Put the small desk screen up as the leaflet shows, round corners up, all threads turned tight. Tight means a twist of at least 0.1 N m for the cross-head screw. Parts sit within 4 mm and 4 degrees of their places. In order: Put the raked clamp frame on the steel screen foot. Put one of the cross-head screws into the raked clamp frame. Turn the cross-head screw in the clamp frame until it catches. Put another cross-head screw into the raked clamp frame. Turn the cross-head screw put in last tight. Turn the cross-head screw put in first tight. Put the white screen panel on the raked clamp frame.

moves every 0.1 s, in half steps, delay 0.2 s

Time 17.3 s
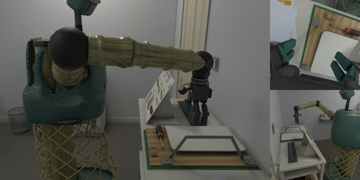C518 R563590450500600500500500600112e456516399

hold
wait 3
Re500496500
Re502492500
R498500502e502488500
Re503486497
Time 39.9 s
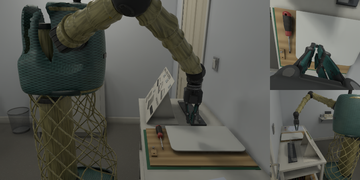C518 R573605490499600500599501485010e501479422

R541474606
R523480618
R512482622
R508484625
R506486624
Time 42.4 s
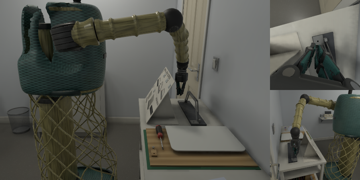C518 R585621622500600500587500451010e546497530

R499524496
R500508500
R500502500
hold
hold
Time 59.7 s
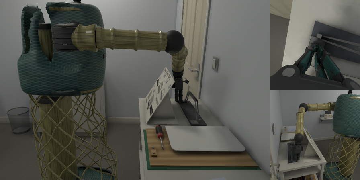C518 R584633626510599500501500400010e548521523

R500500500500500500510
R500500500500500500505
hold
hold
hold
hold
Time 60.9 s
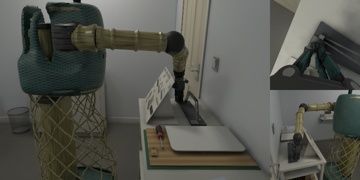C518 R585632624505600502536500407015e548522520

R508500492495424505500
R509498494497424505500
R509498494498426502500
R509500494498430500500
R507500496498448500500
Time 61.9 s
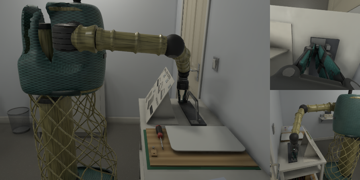C518 R588632622500600500598500483015e548525519

R500500500
hold
hold
R500500500500504500485
R498500500500512500500
R493500504500546500500
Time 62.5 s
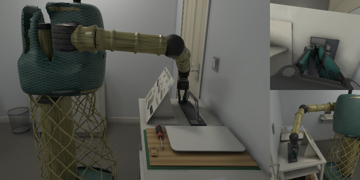C518 R588632621500600500599500483015e548525519

R489500505500580498500
R487500507500594498500
R490500510500596500500
R492500512500598500500
R495500513500600500500
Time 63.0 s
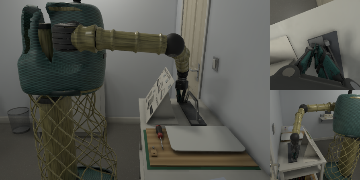C518 R586632623500600500571500430010e548524521

R497502513502600500500
R499502513502602498500
R503502512500602500500
R505502511500604500500
R509502510500606500500
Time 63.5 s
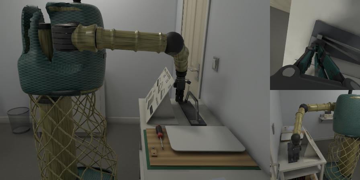C518 R585632626500600500485500401010e548522525

R510502508500606500500
R512502506500606498500
R513502503500606498500
R514502499500608500500e499482521
R514502497498600500500e498480519
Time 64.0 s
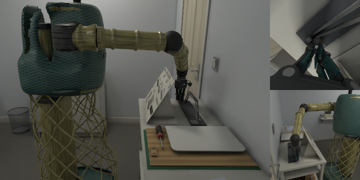C518 R587632630500600500409500459010e547521530

R507502496498562498500e498488511
R501500496498522498500
hold
hold
hold
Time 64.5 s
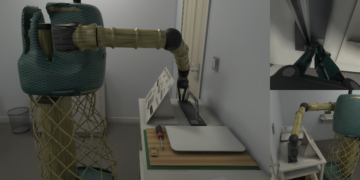C518 R590632630500600500401500517010e547518532

R497496497
R497494497
hold
R497492497
hold
hold
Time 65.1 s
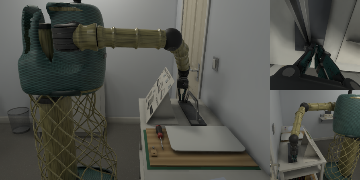C518 R590632630500600501401500516010e547518532

R497492497498498500510
R497494497498498500505
hold
hold
hold
hold
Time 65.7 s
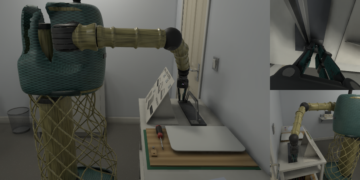C518 R590632630500600500401500516015e547518532

R498494498
R498484498
R498462500
R498438500
R498412498
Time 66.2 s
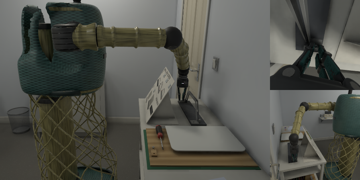C518 R589628630500600500401500516015e547515531

R498392498
R499390486500496502500
R501406467500488502500
R500432436500478502500
R497460408500468500500
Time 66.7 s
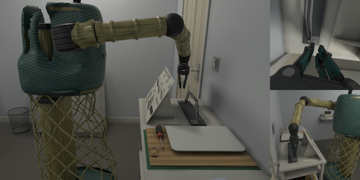C518 R589602626500600500401500512015e547497523

R499482387500462500500
R499492377498458502500
R497496371498456502500
R497496371498454502500e481500381
R497496371498454502500
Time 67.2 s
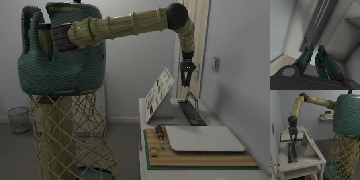C518 R588596596501600500403501476015e544490494

R497498371500454502500
R496502374500452502500
R498504373498446500500
R498508373498442500500
R499514377498440500500e455516404
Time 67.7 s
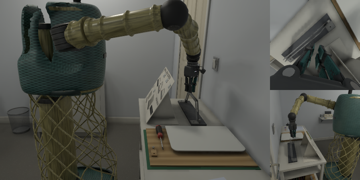C518 R587595561500600500424501435015e535490463

R497516380498436502500e452520406
R499518377498434502500e449520411
R498518375500432500500
R496520376500432500500
R489518379498434500500
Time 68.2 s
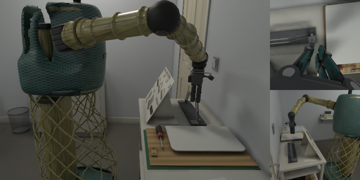C518 R587600527500600501475501403015e521495438

R477518388498434500500
R454518400500434500500
R430518411500436500500e421512424
R412516422498438500500e415514425
R401516428498440502500
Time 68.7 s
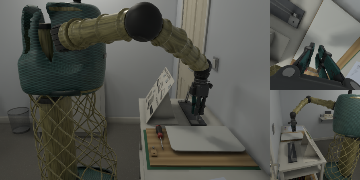C518 R577605498501600501537500407015e502498417

R398516431500440502500
R396516431500440502500
R394516432498440502500
R396516430498440500500
R398518433500442502500
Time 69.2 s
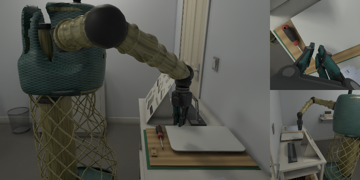C518 R549609478500600500582500442015e474502398

R403518436500444502500e381532457
R418522445498452502500e396532466
R434532456498462502500
R457538473498474502500
R478542486498488500500
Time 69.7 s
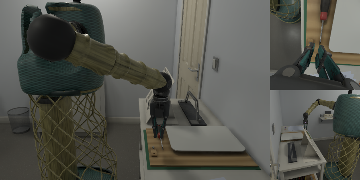C518 R525616462500600500599500486015e444509388

R493534495
R498520500500500500500
R500510502
R500506502
hold
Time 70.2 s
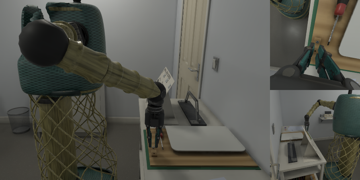C518 R522623460500600500600500492015e443511387

R500500500
R500500500
hold
hold
hold
hold
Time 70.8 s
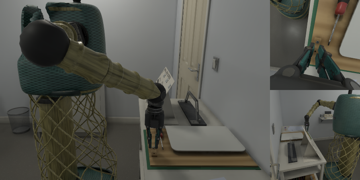C518 R523624460500600500600500492015e443511387

hold
R500498502
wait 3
R501504504500500500507
R501510506
R501516506
R501520506
R501522506
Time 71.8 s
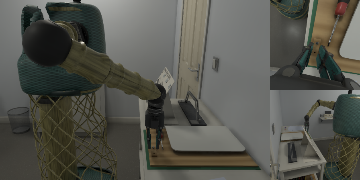C518 R523626461500600500600500492022e446511388

R501520504
R500514502
R500508500
hold
hold
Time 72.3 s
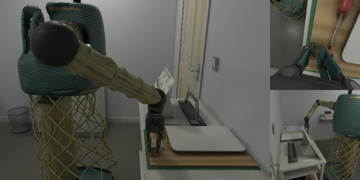C518 R523631461500600500600500492022e449512389

hold
R500498502500500500478
hold
hold
hold
hold
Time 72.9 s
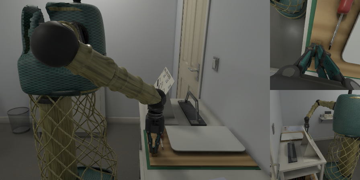C518 R523631461500600500600500492010e449512389

hold
R498496500
R500490502
R510480506
R523472511
R550464519
R573462531e568478521
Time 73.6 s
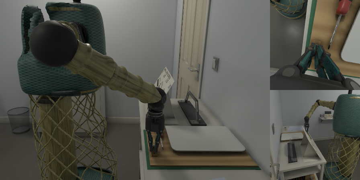C518 R525628462500600500600500492010e450511389

R590464543e589476531
R598472551e602476540
R600478559e605482548
R597484566e605486554
R599490574e606490562
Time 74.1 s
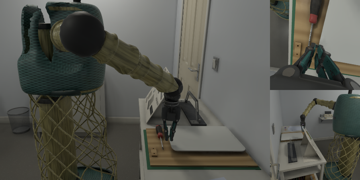C518 R547619472500600500600500492010e475505398

R600494580e609494572
R596496580500498498500e601496573
R592498579e590504572
R582498582
R570500589
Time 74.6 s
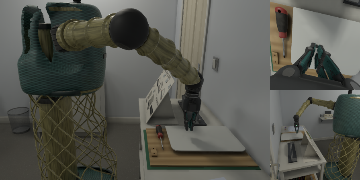C518 R573617493499600500600501493010e503503417

R551504597
R535508607
R520514604
R509520594
R504528573e536526549
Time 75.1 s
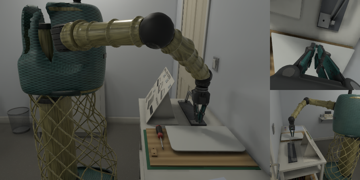C518 R589618519500600500600500493010e523505438

R503530549
R501526522
R499516506
R498508500
hold
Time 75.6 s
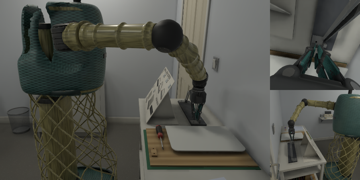C518 R590626533500600500600500493010e529510447

hold
hold
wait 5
R498504502
R498510502
R499514504
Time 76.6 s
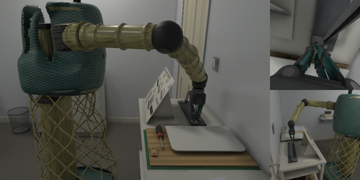C518 R590626533500600500600500493010e529510447

R499516504
R498514502
R500510500
R500506500
R500506502
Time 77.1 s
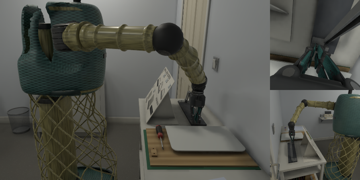C518 R589630534500600500600500493010e530513448

R502506502
R500504500
hold
hold
R500502500500502500500
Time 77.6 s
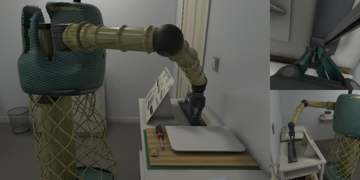C518 R590631534500600500600500493010e530513448

R498504500500512500500
R494504501500546500500
R489504505500580500500
R487504507500596500500
R488504511500598500500
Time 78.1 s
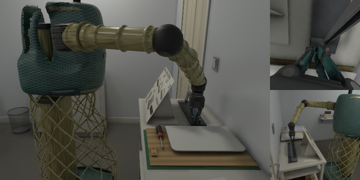C518 R589631534500600500595500469010e530513448

R489504513500598500500e503506505
R491504514500598500500e503508505
R493504514500598500500e503506505
R497504513500598500500
R499504515500600500500
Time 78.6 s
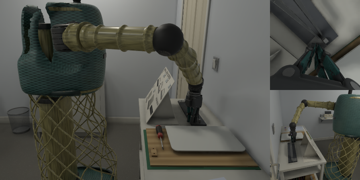C518 R586632537501600500533500406010e530513449

R504504516500602500500
R507504515502602500500
R509504512502602500500
R511504512500604500500e504508507
R512504509500604500500e506510509
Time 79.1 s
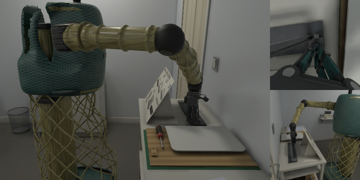C518 R586632541500600500443500418010e532513453

R514504507500598498500e504506507
R509504504500564498500
R504504501500526498500
hold
hold
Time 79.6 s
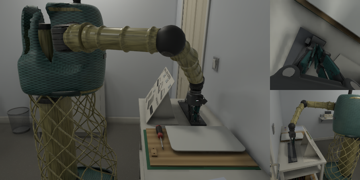C518 R589632543500600499402500480010e533514455

R500498500
R500494500
hold
hold
R500498498500496500510
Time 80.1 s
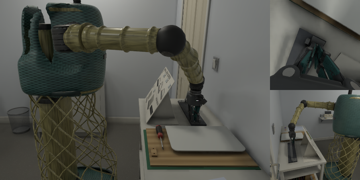C518 R589632543500600500402500482010e533514454

R498500498500486500505
R493500495500452500500
R488502494500416500500
R488500492500402500500
R488500492498400500500
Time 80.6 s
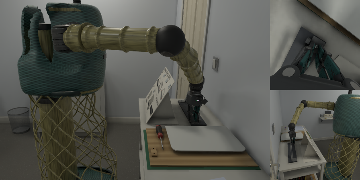C518 R588632542500600500410500457015e532514453

R491500490498398500500
R495500487500398502500e493502487
R496500484500398502500e493508485
R499500486500400500500
R501500487500402500500
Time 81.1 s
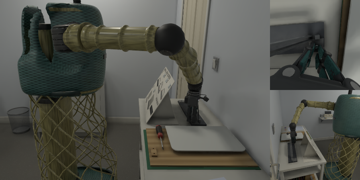C518 R586632539500600500484500401015e531513450

R504500489500404500500
R508498490500404500500
R508500490500402502500e497504495
R510500491500402502500e497506495
R511500493500402500500e500504500
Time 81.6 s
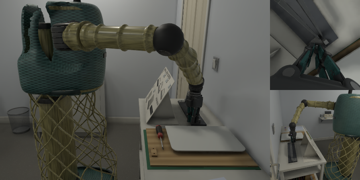C518 R587632536500600500569500428015e530513449

R514498497500402500500e500502500
R512500499500402500500
R510500500500424500500
R504500501500464500500
hold
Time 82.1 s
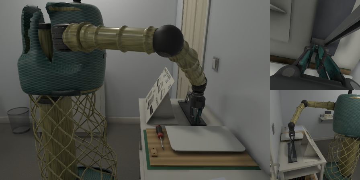C518 R590632534500600500599500510015e530514449

hold
hold
R500500500500504500485
R498500500500514500500
R494500501500546500500
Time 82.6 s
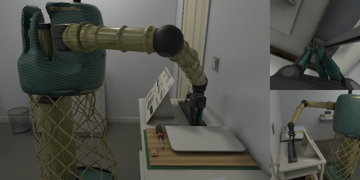C518 R591632534500600500598500518013e530514449

R488500501500580500500
R486500503500596500500
R487500505500596500500e500500500
R490500509500598500500e500502500
R490500510500598500500e500502500
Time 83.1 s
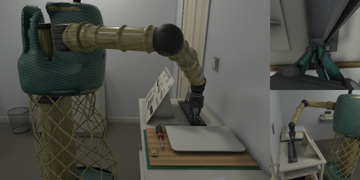C518 R588632535500600500587500451010e530513448

R492500512500598500500e503500505
R495500513500598500500e503502505
R497500513500596500500e503506505
R499500515500598500500
R501500514500600500500
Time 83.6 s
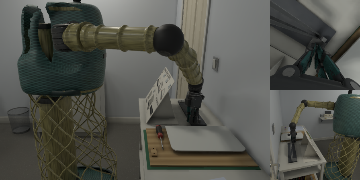C518 R586632538500600500513500401010e531513450

R505500513500602498500
R507500513502602498500
R509500512502602498500
R510500510500600500500
R512500508500600500500
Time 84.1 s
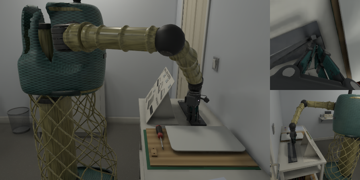C518 R587632541500600500426500433010e532513453

R509500504500578498500
R505500503500538498500
Re500510498
R500500500
hold
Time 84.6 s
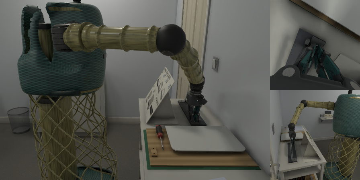C518 R589632542500600500402500481010e533514454

R500500500500500500500
R500500500500498500510
R500500500500494500505
R498500500500472500500
R491502498500434500500
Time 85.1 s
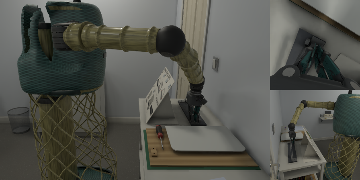C518 R589632542500600500402500480016e533514454

R488500494500406500500
R488498492500398500500
R490498490500398502500
R493500487500398502500e493502487
R495500487500400500500e493504487
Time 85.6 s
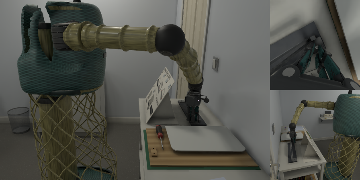C518 R587632541500600500448500415015e532513452

R497500486500400500500e493502487
R501498487500400502500e493502487
R504500489500402502500
R506500488500402500500
R508500488500402500500
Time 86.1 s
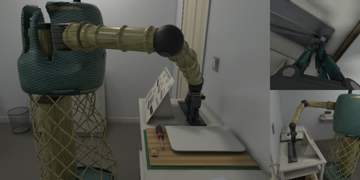C518 R586632537500600500539500408015e530514449

R510498491500402500500
R511500493500404500500
R511500495500404502500e500508500
R512500497500402502500
R512500499500410500500
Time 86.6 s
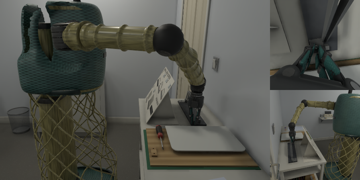C518 R589632535500600500597500475015e530514449

R511496502500444500500
R502500502500480500500
hold
hold
R500498500500504500485
